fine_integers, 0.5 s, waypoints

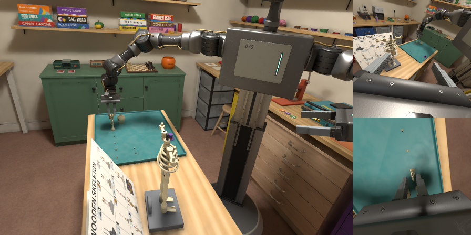R 282 -758 124, 13 12 -98, 68 -74 0, 22. L 526 183 467, -13 -95 -28, -99 13 0, 110. Base. Camera 1179 77 726, -81 -36 -45, -44 89 8
28203,-75766,12420,-28541,-11120,-2503,2171,52613,18308,46727,13020,-14802,9765,11000,0,0,0

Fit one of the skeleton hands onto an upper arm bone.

28271,-75648,7548,-28409,-11508,-2472,2171,52624,18313,46718,13019,-14801,9763,11000,2,-18,-1
